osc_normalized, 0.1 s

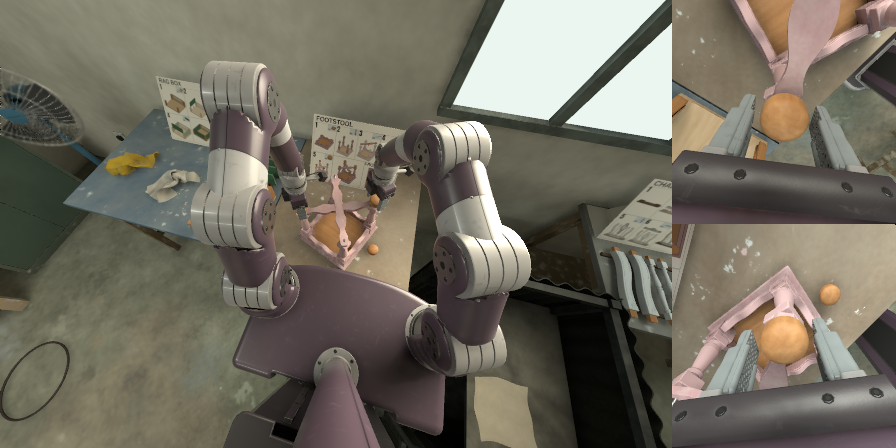R 466 -7 1001, 0 0 -100, -74 -67 0, 58. L 364 241 1001, -1 0 -100, -88 -47 1, 58. Base. Camera 4 18 1681, 44 12 -89, 26 -97 0

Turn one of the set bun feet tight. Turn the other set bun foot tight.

[0.002, 0.000, -0.004, 0.003, -0.002, 0.336, -0.22, -0.002, 0.003, -0.001, 0.017, -0.005, 0.319, -0.22, 0.000, 0.000, 0.000]
